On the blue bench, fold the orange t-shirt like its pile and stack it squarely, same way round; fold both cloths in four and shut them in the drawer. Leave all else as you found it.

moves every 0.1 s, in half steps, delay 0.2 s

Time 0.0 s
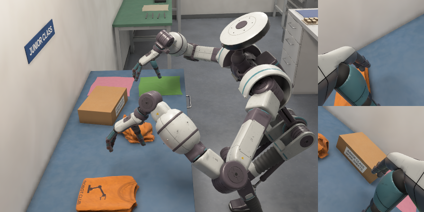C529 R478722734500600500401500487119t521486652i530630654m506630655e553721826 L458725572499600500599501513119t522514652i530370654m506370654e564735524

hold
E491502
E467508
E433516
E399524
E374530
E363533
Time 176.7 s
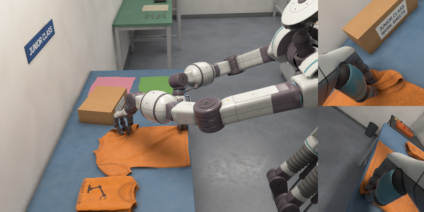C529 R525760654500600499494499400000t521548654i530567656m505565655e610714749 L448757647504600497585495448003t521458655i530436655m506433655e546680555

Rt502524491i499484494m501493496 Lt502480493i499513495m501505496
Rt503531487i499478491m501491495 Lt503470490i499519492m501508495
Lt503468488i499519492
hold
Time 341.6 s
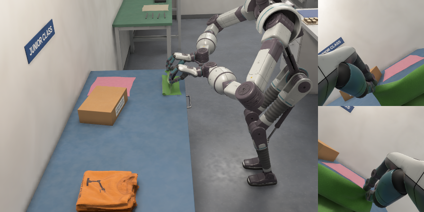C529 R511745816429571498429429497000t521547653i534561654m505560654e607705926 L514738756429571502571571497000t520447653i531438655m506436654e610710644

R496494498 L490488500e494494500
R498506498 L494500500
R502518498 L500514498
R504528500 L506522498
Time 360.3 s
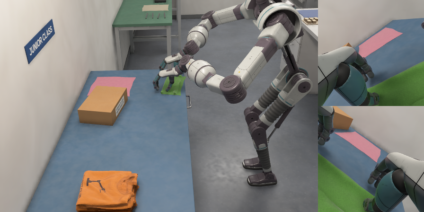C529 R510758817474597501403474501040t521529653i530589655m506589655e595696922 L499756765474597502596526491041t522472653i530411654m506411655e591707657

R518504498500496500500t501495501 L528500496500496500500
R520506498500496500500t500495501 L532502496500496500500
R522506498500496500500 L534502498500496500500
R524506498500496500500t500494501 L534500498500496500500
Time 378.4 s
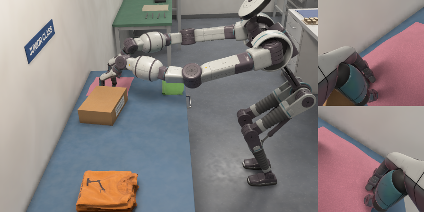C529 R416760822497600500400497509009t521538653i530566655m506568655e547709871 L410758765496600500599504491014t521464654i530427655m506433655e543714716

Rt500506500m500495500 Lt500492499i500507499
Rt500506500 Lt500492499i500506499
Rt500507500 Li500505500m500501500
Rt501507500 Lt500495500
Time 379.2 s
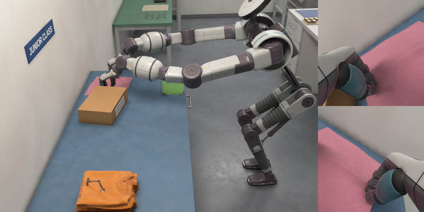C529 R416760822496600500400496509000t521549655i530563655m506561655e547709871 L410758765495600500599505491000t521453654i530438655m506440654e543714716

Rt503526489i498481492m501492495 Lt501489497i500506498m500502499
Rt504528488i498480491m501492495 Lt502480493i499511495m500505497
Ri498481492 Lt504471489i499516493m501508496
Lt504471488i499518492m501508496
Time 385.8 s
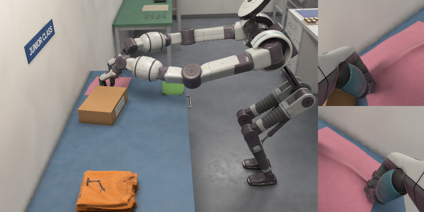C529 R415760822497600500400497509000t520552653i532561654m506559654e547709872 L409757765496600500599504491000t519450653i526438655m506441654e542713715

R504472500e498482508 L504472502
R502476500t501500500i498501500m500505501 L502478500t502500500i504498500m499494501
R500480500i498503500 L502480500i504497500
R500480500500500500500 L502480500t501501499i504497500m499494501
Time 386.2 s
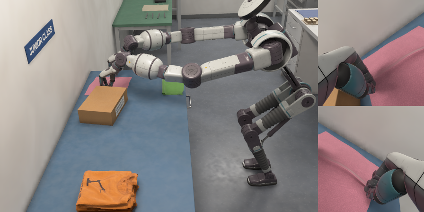C529 R416753823495600500401495509000t520552653i532561655m506559654e547706873 L410751765495600500599505491000t519450653i526438655m506441654e542712714

R502484498t501505499i499498499m500501500 L502484500t501498499i501500500m500498501
R502488500t502511496i499493497m500498498 L500490500t501497499i500502500m500500499
Rt502507498i500495498m500498499 L500496500t502488496i499508497m500504498
Rt502502499i500498499m501500500 Lt503479492i499514494m501507497
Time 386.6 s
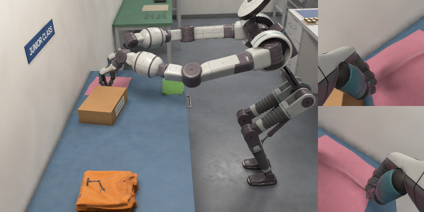C529 R416750822495600500401495509000t520552653i530565655m506564654e547704874 L410747765495600500599505491000t520450653i530434655m505435655e542710713

Rt501501499m500500501 Lt502485495i500510496m501504498
Lt502494498i500504499m501501500
Rt501503499 Lt501500500i500500499m500499501
Rm500500499 Lt501501500i500500499
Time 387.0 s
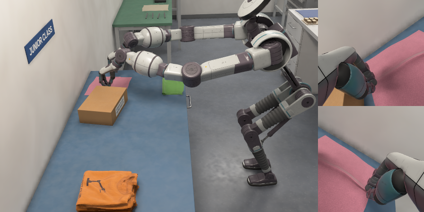C529 R416749823496600500400495509000t520551653i530565655m506564654e547704874 L410747765495600500599505491000t520447652i531436655m506437654e542710713

R498502500t501495501i500505501m500507501 L496502500t500508501i501493501m499492501
R494504500t501481501i501523502m500515501 L494504500t500521501i500480502m500485501
R490506500t501473500i501522500m500528501 L490506502t500527501i500472501m500471502
R488508500500500498500t500476500i500521499m500522500 L488508502500500498500t500524500i499478500m500479500
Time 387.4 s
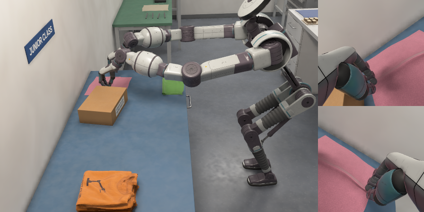C529 R416749822495600500400495509000t520549653i530567655m506567655e547704874 L410747765495600500599505491000t520452653i532431655m506433655e542710714

R488508500i499512498m500514499 L486510502i499488499m500487499
R490510502500500498500t500495500i499506499m500505499 L488510502500500498500t501505499m500495498
R490510502500500498500 L488512502t501501500
R490512500 L488510502500500498500
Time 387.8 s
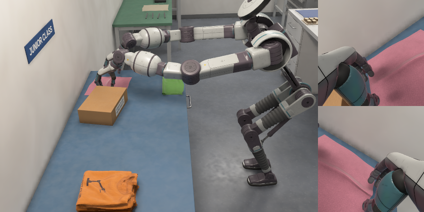C529 R414751823497600500400497509049t521523653i530593654m506592655e546704869 L407749766496600500600504491051t520478653i530406655m506409655e541708720

R490512500m500501500 L488512502
R492514500500500498500 L488512500500500498500t500499500i499501499
R492514500 L492512502
R492514500 L492512500498500498500
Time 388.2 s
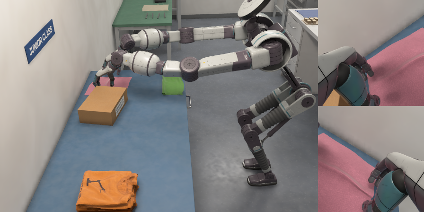C529 R412754823498600500400498509050t521523653i530593654m506593654e545704867 L405752766498600500600502491052t521478653i530406655m506407654e540707724

R494514500 L494516500
R496514500 L496516502
R498514502 L500516500
R500512498 L500512500
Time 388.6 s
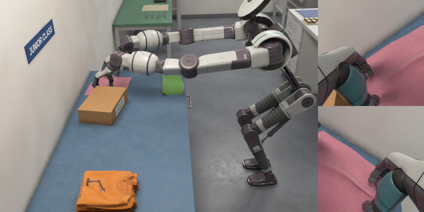C529 R410757823499600500400499509050t521523653i530593654m506593654e545705863 L404754766499600500600501491051t521478653i529407654m506407654e540704730

R500508498500500498500 L500510500
R502506500 L500506500
R500504500 L500504500
hold
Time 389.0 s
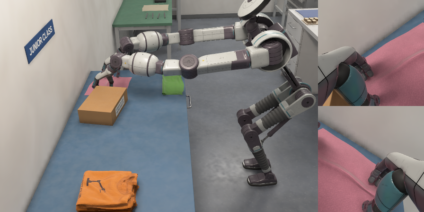C529 R410759823500600500400500509050t521523653i530593654m506593654e545706862 L404757766499600500600501491051t521478653i529407654m506407654e540706731

hold
hold
R500504500 L500506500
R500510500 L500510500
R500514500 L500512500
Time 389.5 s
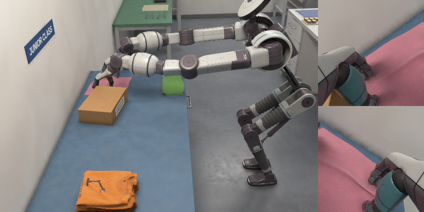C529 R410759823500600500400500509050t521523653i530593654m506593654e544706862 L404757766499600500600501491051t521478653i529407654m506407654e540706731

R500514500 L500510500
R500514500 L500510500
L498510500
Rt501499500
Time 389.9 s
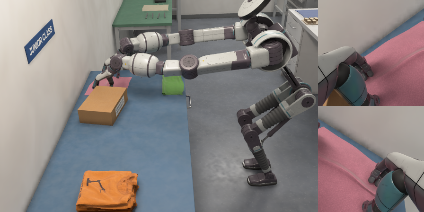C529 R411760823499600500400499509050t521523653i530593654m506593654e545707861 L404758766499600500600501491050t521477653i529407654m506407654e540706731

Lt501501500
Lt501501501
hold
Rt501501500i500499500m500499500 Lt501499500i500501500m500501500
Rt501505500i500496500m500495500 Lt501496500i500504500m500505500
Rt501508500i500492500m500492500 Lt501495500i500508500m500508500
Rt501504500i500499500m500499500 Li500505500m500504500
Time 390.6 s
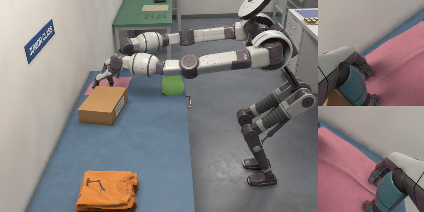C529 R411760823500600500400500509049t521523653i530593654m506593654e544707861 L404758766499600500600501490050t521477653i529407654m506407654e540706732

Rt501513498i500493499m500498499 Lt500495500i500504500m500504500
Rt502523495i500487497m500494498 Lt500495500i500504500m500504500
Rt502525493i500484496m500492498 Lt500495500
Rt502518495i500488497m500492499 Lt500495499
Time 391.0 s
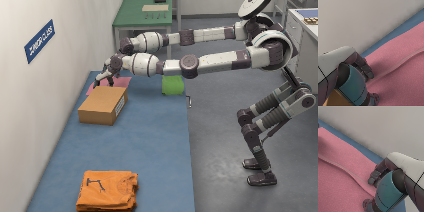C529 R411760823500600500400500509039t521528653i530588654m506589654e544707861 L404758766499600500600501490040t521474653i529413654m506413654e540706732

Rt501509498i500493499m500495500 Lt501489498i500504499m500502499
Rt500501501i500498500 Lt502481496i500510498m500505499
Rt499497502i500500501m500499501 Lt502480495i500512497m500506498
Rt499494503i500502502m500500502 Lt501487497i500508498
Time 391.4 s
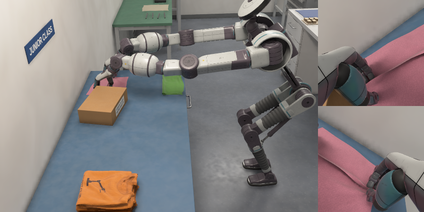C529 R411761823499600500400499509002t524553647i530572651m506579651e545707862 L404758766500600500600500490031t521469653i529418654m506417654e540706732

Rt499492503i500503502 Lt500498500i500502500m500502500
Rt499492503i500504502 Lt499505502i500498501
Lt499507503i500497502m500500502
Rt499495502i500503501 Lt499506503i500497502
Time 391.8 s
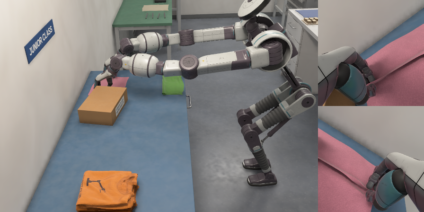C529 R410761823499600500400499509008t522547650i530573653m506577653e545707862 L404759766499600500600501491006t523452649i529428652m506423652e540707732

Ri500503501m500501501 Lt500506502
Rt500495501 Lt500504501m500500501
Lm500501501
Rt500496501i500502501
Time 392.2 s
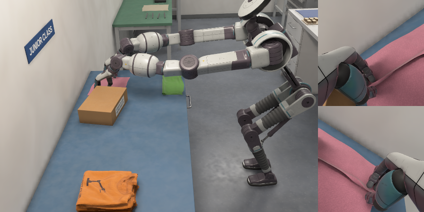C529 R411761823499600500400499509012t522544652i530575653m506578653e545707862 L404759766499600500600501491012t522457652i529425654m506424653e540707732

Lt500503501
Lt500502501
Rt500505499i500497499m500498500 Lt500495499i500504499m500502499
Rt501514496i500491497m500495498 Lt501486496i500510497m500505498
Rt502521492i499486495m500493497 Lt502478492i500515495m500507497
Rm500494498 Lm500506498
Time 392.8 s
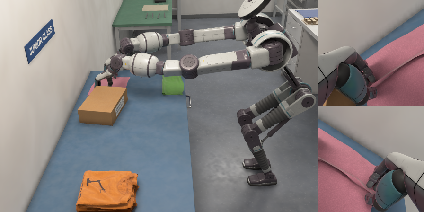C529 R411761823499600500400499509012t522543652i530574653m506577654e545707862 L404759766499600500600501491010t522457652i529427653m506426653e540707732

Rt502513495 Lm500504499
Rt502512496 Lt502486495i500510497
Ri500491497m500498500 Lt501485495m501503500
Rt502513496i500490497m500497500 Li500511496
Lt501484494i499512496m500503499
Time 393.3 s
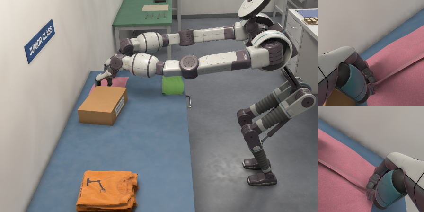C529 R411761823499600500400499509000t522552649i529570652m506571651e545707862 L404759766499600500600501491000t523449650i530432652m506433651e540707731

Rt502514495i500489497m500496499 Lt501483494m500504499
Rt502515494i500488496 Li499513496
Rm501496499 Li500513495
Ri500487496 Lt502482493i500514495m500504499
Rt502516494 Lt502481493
Rm500496499
Ri499487495 Lt502480492i500515494m500504498
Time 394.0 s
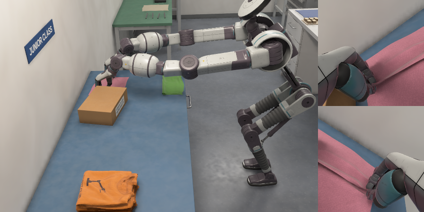C529 R411761823499600500400499509000t522552650i530569653m506569652e545707862 L404759766499600500600501491000t523449651i529432653m506435652e540707731

Rt502518493m500495498
R500508500 L498504500
R500502502500500500500i500486495 L500498500
R502492502 L502490500500500500500
R504482500 L502482500
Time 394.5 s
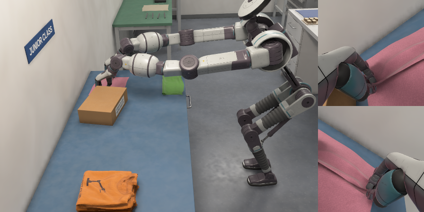C529 R411761823499600500400499509000t522552651i529569653m506568653e545707862 L404759766499600500600501491000t523449651i531432654m506436652e540707731

R504474498500500502500m500495498e500486512 L504474500500500502500
R504472500t502518493i499486494e500482512 L504470498
R502474502 L504474498500500502500
R502474500 L502474502e502490482
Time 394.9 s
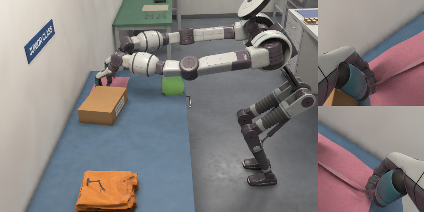C529 R411757823498600500400498509000t522552651i530568654m506567652e545706864 L404754766498600500600502491000t523449651i531432654m506436652e540707728

R502478500 L502480500e502490484
R502480500500500502500t503519492 L502480500
R502484500 L502484500502500500500
R502488502 L502488500
